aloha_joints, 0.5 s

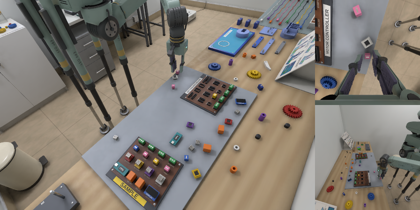R joints -92 104 88 134 79 82 37, 540 136 48, 0 0 -100, -98 -19 0, 27. Torso joints 613. Base. Camera 931 -441 570, -47 47 -75, 78 61 -10
[-1.597, 1.812, 1.538, 2.342, 1.375, 1.427, 0.642, 0.23, 0.613, 0.000, 0.000, 0.000]

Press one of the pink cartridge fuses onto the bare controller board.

[-1.591, 1.801, 1.566, 2.346, 1.403, 1.413, 0.639, 0.23, 0.613, 0.000, 0.000, 0.000]
